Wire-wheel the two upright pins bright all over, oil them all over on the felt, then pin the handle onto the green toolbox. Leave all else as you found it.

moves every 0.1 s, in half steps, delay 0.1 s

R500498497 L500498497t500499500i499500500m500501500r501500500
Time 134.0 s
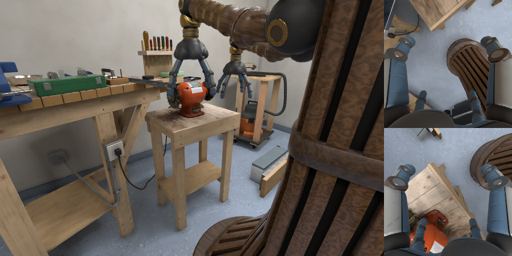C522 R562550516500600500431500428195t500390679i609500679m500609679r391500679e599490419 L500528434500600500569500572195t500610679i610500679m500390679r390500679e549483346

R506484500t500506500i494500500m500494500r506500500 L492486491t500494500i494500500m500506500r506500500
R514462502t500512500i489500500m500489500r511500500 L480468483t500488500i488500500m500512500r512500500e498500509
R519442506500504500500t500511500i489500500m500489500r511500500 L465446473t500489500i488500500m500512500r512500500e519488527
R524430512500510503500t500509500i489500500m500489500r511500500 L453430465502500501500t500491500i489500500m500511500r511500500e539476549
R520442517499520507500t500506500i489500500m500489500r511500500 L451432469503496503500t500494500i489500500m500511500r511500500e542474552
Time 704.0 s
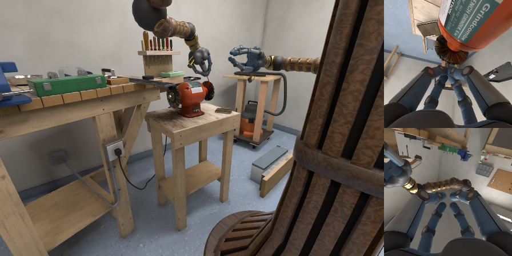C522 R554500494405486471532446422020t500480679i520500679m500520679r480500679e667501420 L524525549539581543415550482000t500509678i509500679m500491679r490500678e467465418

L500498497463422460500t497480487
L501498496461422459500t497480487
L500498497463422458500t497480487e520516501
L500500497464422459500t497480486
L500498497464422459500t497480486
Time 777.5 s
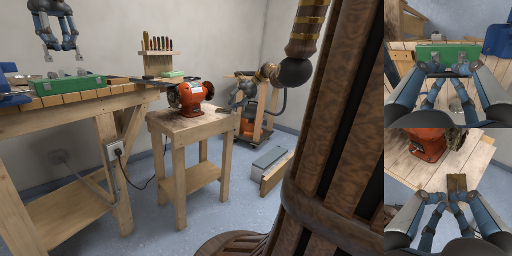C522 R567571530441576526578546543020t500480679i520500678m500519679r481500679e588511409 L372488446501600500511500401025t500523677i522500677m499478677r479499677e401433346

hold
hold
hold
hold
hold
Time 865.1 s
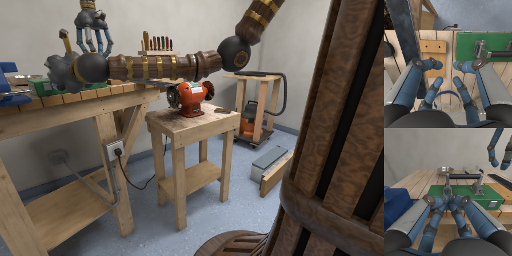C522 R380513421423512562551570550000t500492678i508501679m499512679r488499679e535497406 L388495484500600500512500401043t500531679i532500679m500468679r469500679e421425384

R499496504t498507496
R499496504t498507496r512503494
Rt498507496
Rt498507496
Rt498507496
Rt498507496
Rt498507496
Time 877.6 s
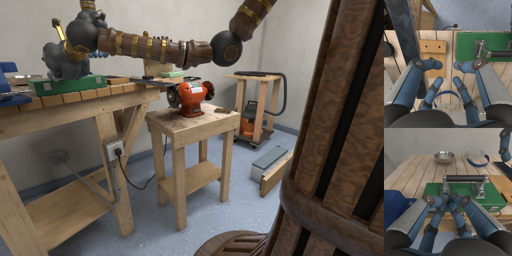C522 R376511428427538558565566539002t500489679i511501681m499511681r488500680e529492409 L388495484500600500512500401043t500531679i532500679m500468679r469500679e421425384

Rr506499496
hold
hold
Ri494501497
Rt500504498
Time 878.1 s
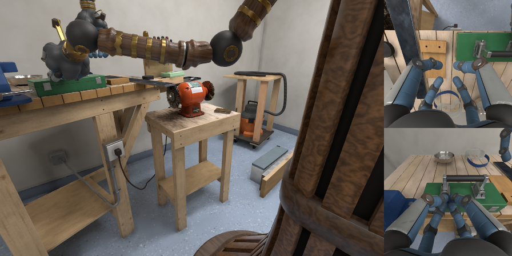C522 R376511428427538558565566539002t500489679i511501680m498511680r487499679e529492409 L388495484500600500512500401043t500531679i532500679m500468679r469500679e421425384

hold
hold
Rm499494496
hold
Rr506499497
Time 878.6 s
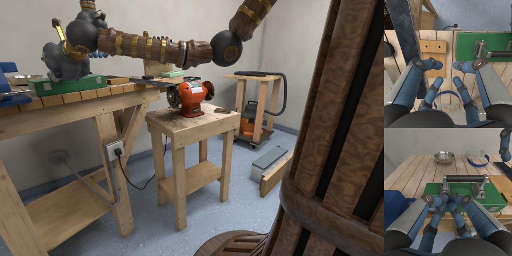C522 R376511428427538558565566539002t500489679i511501680m498511680r487499679e529492409 L388495484500600500512500401043t500531679i532500679m500468679r469500679e421425384

hold
hold
Rm500494497
hold
Rr505499497
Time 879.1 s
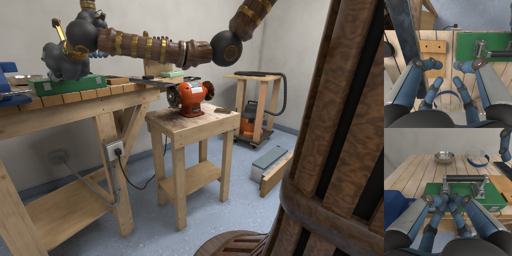C522 R376511428427538558565566539003t500489679i511501680m498511680r488499679e529492409 L388495484500600500512500401043t500531679i532500679m500468679r469500679e421425384

Ri494500497
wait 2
R500498503
R499498504
R495496506i495500496
R495496506
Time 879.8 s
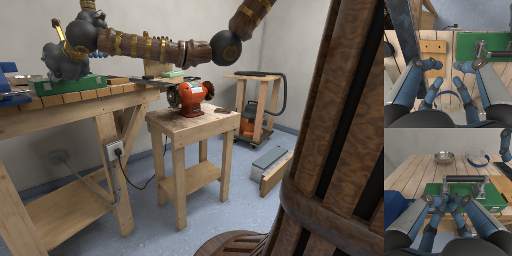C522 R375511428427538558565566539003t500489679i511501680m498511680r487499679e529492409 L388495484500600500512500401043t500531679i532500679m500468679r469500679e421425384

R496498505t500503498i495501497
Rr505500497
R502498501
Rt500499500i500501500m499499500r500499500
Rt500500499m499499499r501500500
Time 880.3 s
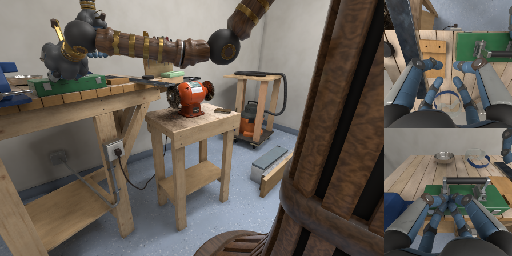C522 R374511429427538558565566539002t500489679i511501680m498511680r487499679e527491410 L388495484500600500512500401043t500531679i532500679m500468679r469500679e421425384

hold
Rt500501499i498501499
Rt500500499r503500499
R505496497 L505494497
R513492490t500497499i499501498m499499498r501500498 L510484495
R523490488t500507494i486501489m499486489r514501489 L512468492
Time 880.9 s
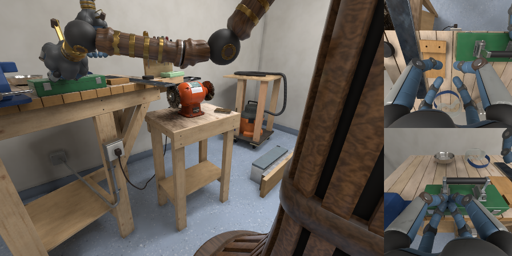C522 R374511429427538558565566539006t500487678i512501680m498512680r487499680e527491410 L388495484500600500512500401043t500531679i532500679m500468679r469500679e420425384

R535486490496502502500t500518486i470501476m499470476r530501476 L517452486502502501500
R544482501490506502500t500516488i473501478m500473478r527501478 L524436475504504501500t500505500i505500500m500495500r495500500
R556482527482510506500t500488500i505501497m500504496r496501496 L528420464507506501500t500511500i510500500m500490500r489500500
R562482550472512508500t500449506i551501506m501549505r452501505 L531412451509508502500t500515500i515500500m500485500r484500500e457494442
R567486563467514508500t500436505i566501506m501565505r437501505 L535414443510512503500t500514500i514500500m500486500r485500500e456494434
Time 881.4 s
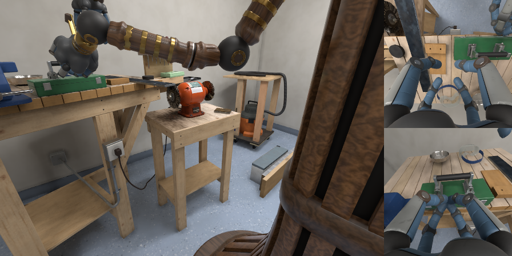C522 R385508431429542557564571528007t500484674i510501674m497511674r488497674e535496409 L393478478498600505508505400056t500539679i537500679m500463678r463500679e413425374

R569488570467518508500t500450502i557500505m502557505r445501505 L538420437512514502500e460500429
R572490569467520508500t500474497i536499498m501536498r465500498 L537430435513514503500e459486425
R575490569465520507500t500491499r485501498 L539444433513514503500e461484419
R575490569465522507500t500497500i507499499m501507499 L540460432512514505500e471500426
R578494569468522507500m501502500r498501500 L543476431512514505500
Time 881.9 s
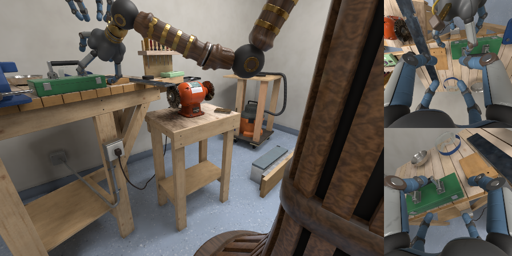C522 R407505451435556551559580488136t500422679i578501679m499577679r423499679e551503411 L403458458493598519493519402079t500550679i549500679m500451678r450500679e399424347

R579498567468524507500t500501500m501500500 L541490433512514505500
R579496567466524506500t500501500i499500500m501499500 L539506433512516505500
R579498565466524506500r501500500 L539524433512516505500
R580502563468526504500t500501500m500499500 L540536434512514508500e505554417
R582504562469528502500 L541552433512512508500e513560414
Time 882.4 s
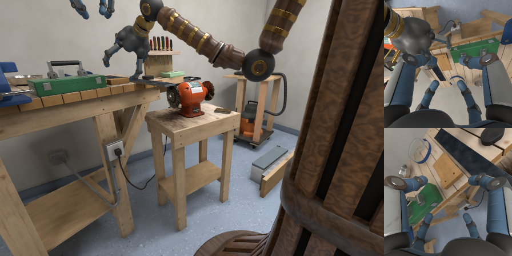C522 R427505467441566546549575454135t500423679i577500679m500577679r423499679e558506412 L413460442491594532480530407079t500550679i549500679m500451678r450500679e397434329

R584502561471528504500t500501500i499500500m500498500 L538560437510512506500
R586506560471528504500t500501500 L531554451509510505500
R587508558470528501500 L523538467505508504500
R585510557470530501500 L512520486502504501500
R585512557472530502500
